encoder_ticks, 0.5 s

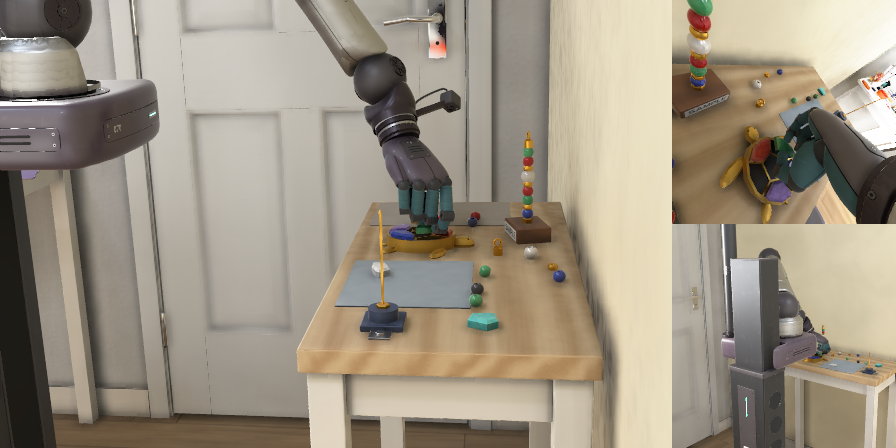R joints -50 61 -27 96 -28 31 118, 528 140 25, 0 0 -100, 54 -84 0, 6, tips 18 32 106, 18 61 108, 7 44 64, -10 41 58, -22 41 52. Torso joints 687. Base. Camera 628 -1136 386, -17 95 -26, 98 17 -4
1474,2744,1741,3140,1735,2400,3387,6,18,32,106,18,61,108,7,44,64,-10,41,58,-22,41,52,687,0,0,2048

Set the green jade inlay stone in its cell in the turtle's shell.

1479,2761,1745,3128,1747,2400,3398,2,18,34,105,18,57,106,7,44,64,-10,41,58,-21,41,52,687,0,0,2048
